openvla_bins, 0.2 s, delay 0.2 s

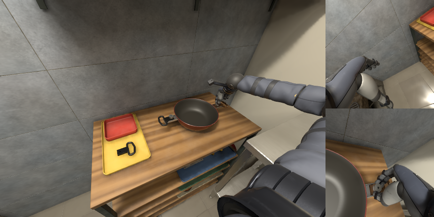R 348 -35 733, 0 78 62, 30 -60 75, 16, tips 16 31 124, 23 63 125, 6 61 125, -10 40 58, -21 40 53. L -535 222 155, 0 78 63, 45 56 -69, 96, tips 15 12 123, 21 -106 124, 4 -106 125, -13 -107 122, -28 -104 102. Base. Head -27 39. Camera 527, 0 -78 -63

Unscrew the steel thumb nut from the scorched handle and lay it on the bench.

128 128 128 128 82 91 3 128 128 128 128 128 128 128 128 128 128 129 127 128 128 128 128 128 128 128 128 128 255 128 128 128 128 128 128 128 128 128 128 128 128 128 128 128 128 128 128 128 128
